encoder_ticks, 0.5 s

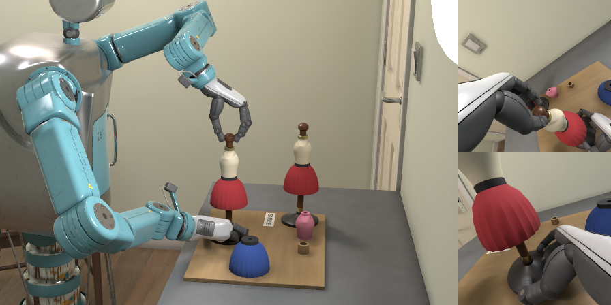R joints 38 48 -80 117 -33 -42 154, 448 -68 805, 30 81 -50, 94 -34 1, 35, tips 16 13 111, 15 82 112, 6 44 74. L joints 120 1 -95 102 75 -92 107, 450 -64 1045, 0 0 -100, -99 -10 0, 19, tips 16 -29 124, 24 -62 125, 6 -64 125. Torso joints 267. Base. Camera 453 -1709 1504, 0 96 -29, 100 0 1
2478,2593,1143,3381,1675,1573,3801,35,16,13,111,15,82,112,6,44,74,3419,2058,964,3207,2896,1006,3262,19,16,-29,124,24,-62,125,6,-64,125,267,0,0,2048

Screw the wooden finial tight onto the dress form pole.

2478,2592,1140,3375,1681,1578,3803,34,15,14,111,13,81,113,6,44,74,3310,2253,1038,3249,2966,1352,2481,4,15,-39,122,23,-59,124,6,-60,123,267,0,0,2048
